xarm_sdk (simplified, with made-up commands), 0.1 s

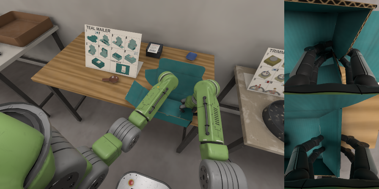R 554 -109 836, 21 3 -98, -2 -100 -4, 40, tips 18 -28 146, 18 28 146, -18 28 146, -18 -27 146. L 558 105 796, 7 26 -96, 2 97 26, 0, tips 18 9 147, 18 -4 144, -18 -3 144, -18 10 147. Base. Camera 101 22 1500, 57 19 -80, 31 -95 0
right.set_servo_cartesian([553.6, -109.3, 836.0, -177.8, -12.0, -1.4])
right.set_gripper_position(271)
right.move_thumb(18.4, -28.0, 146.5)
right.move_index(18.4, 28.2, 146.5)
right.move_middle(-18.4, 28.1, 146.5)
right.move_ring(-18.4, -27.0, 146.2)
left.set_servo_cartesian([558.0, 105.4, 795.8, 164.9, 3.7, 177.7])
left.set_gripper_position(0)
left.move_thumb(17.9, 9.1, 146.7)
left.move_index(18.4, -3.9, 143.7)
left.move_middle(-18.4, -3.3, 144.0)
left.move_ring(-18.4, 10.2, 146.9)
base.move(0.0, 0.0, 0.0)

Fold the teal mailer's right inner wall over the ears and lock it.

right.set_servo_cartesian([550.6, -107.9, 842.8, -175.5, -7.8, -1.9])
right.set_gripper_position(293)
right.move_thumb(18.4, -29.9, 146.5)
right.move_index(18.4, 30.0, 146.4)
right.move_middle(-18.4, 29.8, 146.5)
right.move_ring(-18.4, -29.6, 146.2)
left.set_servo_cartesian([556.0, 105.9, 786.0, 165.0, 3.6, 177.6])
left.move_thumb(18.2, -7.2, 139.0)
left.move_index(18.4, 13.2, 135.3)
left.move_middle(-18.4, 14.2, 134.9)
left.move_ring(-18.4, -14.6, 134.4)
